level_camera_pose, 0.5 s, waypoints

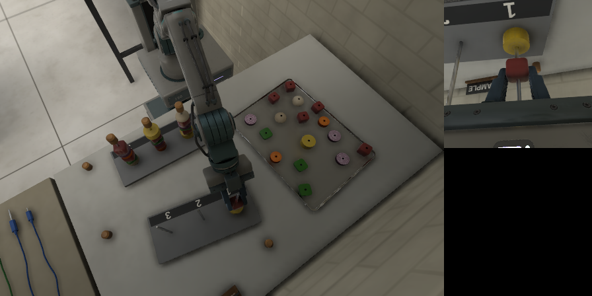R 29 625 119, 22 80 -56, 93 0 37, 31. Base. Camera 712, -1 92 40, 100 1 0
R507656280522580444593500537031 B500500500

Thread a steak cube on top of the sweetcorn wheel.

R507663280522580444593500537048
